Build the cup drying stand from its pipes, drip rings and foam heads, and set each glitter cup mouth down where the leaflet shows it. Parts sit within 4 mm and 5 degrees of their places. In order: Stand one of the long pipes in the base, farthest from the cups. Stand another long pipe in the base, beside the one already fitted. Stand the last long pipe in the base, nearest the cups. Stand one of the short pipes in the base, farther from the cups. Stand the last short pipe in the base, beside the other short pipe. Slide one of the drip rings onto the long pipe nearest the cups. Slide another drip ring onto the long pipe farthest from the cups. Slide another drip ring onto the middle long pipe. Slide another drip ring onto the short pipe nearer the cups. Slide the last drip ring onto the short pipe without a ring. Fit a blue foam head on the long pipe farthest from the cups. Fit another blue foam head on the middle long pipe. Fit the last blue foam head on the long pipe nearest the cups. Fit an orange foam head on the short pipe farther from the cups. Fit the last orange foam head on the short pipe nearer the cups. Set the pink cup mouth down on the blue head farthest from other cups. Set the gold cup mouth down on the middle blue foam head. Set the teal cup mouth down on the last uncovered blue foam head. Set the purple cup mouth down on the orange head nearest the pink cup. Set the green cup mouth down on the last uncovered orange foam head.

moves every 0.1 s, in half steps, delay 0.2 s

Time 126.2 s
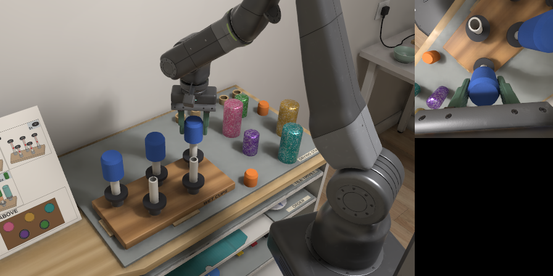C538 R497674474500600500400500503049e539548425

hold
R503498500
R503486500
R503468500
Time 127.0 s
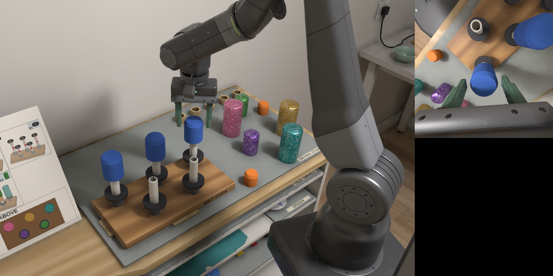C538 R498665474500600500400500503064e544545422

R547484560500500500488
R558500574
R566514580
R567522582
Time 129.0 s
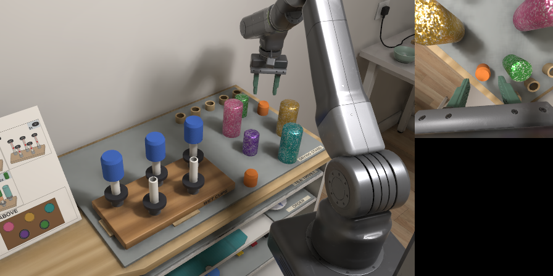C538 R556692550500600499400500503052e559575477

hold
hold
hold
hold
hold
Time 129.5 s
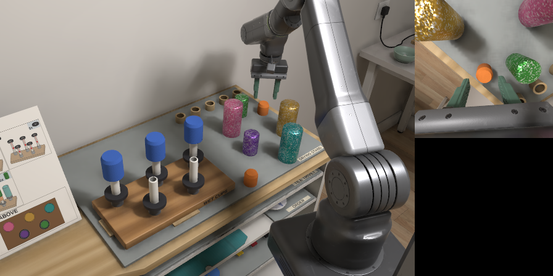C538 R556694550500600500400500503052e559577478

R498498499
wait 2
R500498497
hold
R500502497
R500516497
R500532497
R500550497
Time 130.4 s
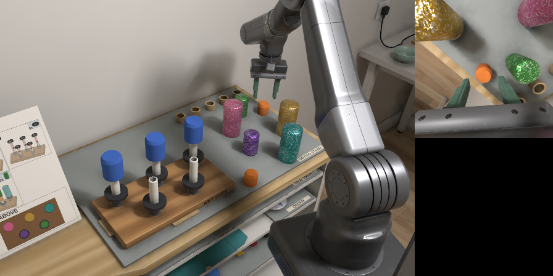C538 R556695550500600500400500503052e558577478

R501556498
R501550498
R501532498
R500516497
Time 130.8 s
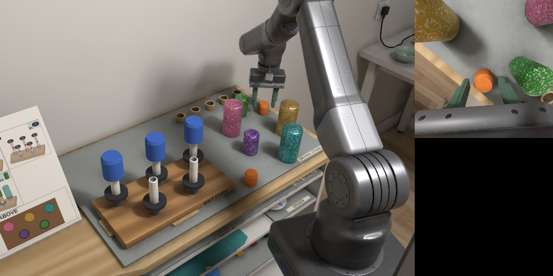C538 R556705550500600500400500503052e557584483

hold
hold
R500498497500500500484
hold
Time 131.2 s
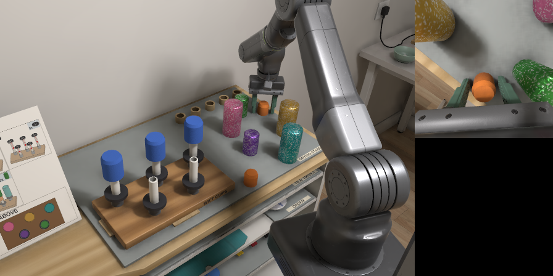C538 R556709549500600500400500503052e557585483

hold
hold
hold
hold
R501494498
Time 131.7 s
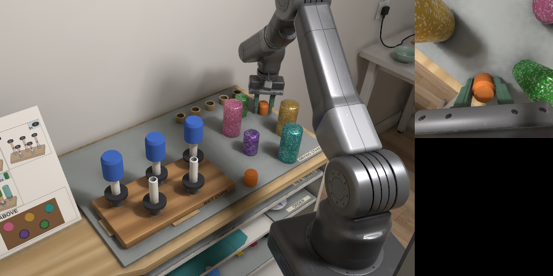C538 R555709549500600500400500503037e557585483

R501478498
R501454498
R498426499
R497408495
R487408481
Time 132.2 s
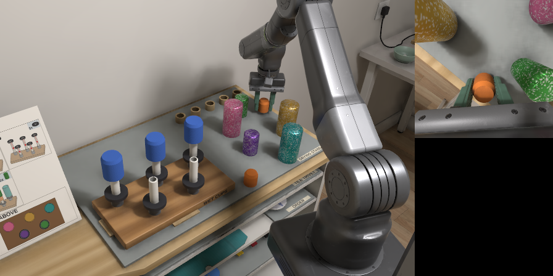C538 R556702549500600500400500503037e558580480

R475420464
R461434444
R449444427
R442452416
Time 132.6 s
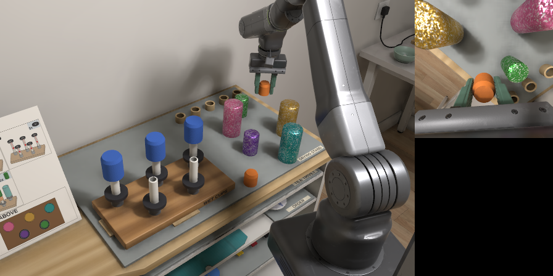C538 R552684544500600500400500503037e557567469

R441456415
R441462415
R439466413
R439468413
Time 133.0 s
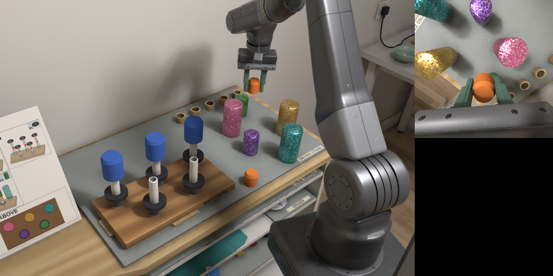C538 R539674527500600500400500503037e553557454

R439468413
R441468412
R441468412
R441468412
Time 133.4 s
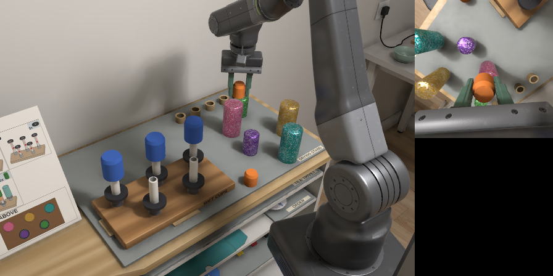C538 R526667509500600500400500503037e551549439

R439468413
R438472412
R439476411
R439486411
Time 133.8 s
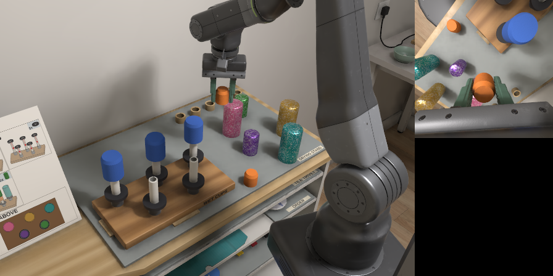C538 R513661490500600500400500504037e550544426

R439494411
R438498409
R438498409
R438500409
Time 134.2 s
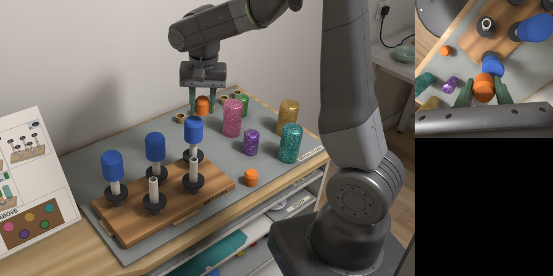C538 R499658471501600500400501503037e548542416

R439500411
R439502413
R443510419
R452530432
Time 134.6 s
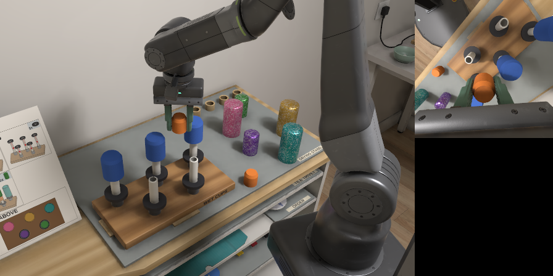C538 R486658452501600500400501503037e545543409

R464548447
R477552465
R487544479
R495526491
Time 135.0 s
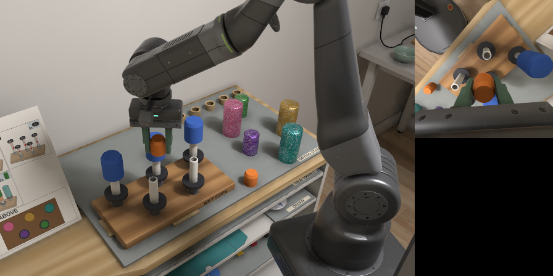C538 R476666438501600500400501503037e536546406

hold
hold
hold
hold
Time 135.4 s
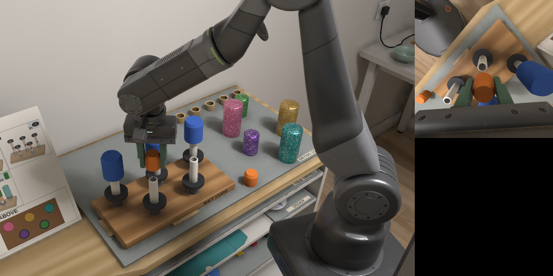C538 R475671436500600500400500503037e533547406

hold
R503500503
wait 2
R503498500
hold
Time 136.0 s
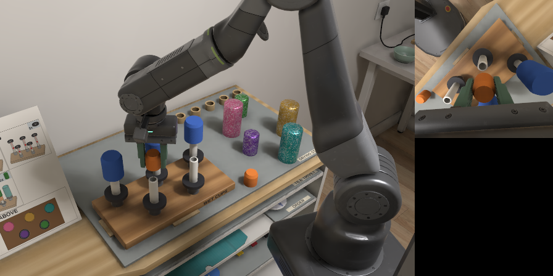C538 R475671436500600500400500503037e533547407

R503498497
R503500484
R503504468
R503512468
R502522478
R502526491
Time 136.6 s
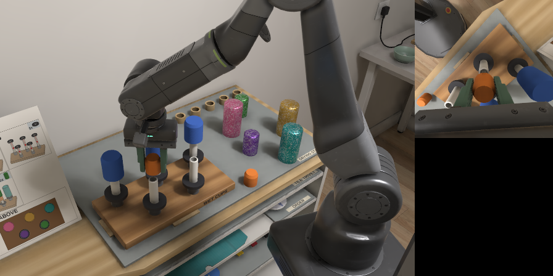C538 R475672431500600500400500503037e533547404

R501528498
R500532500
R503540500
R503538500
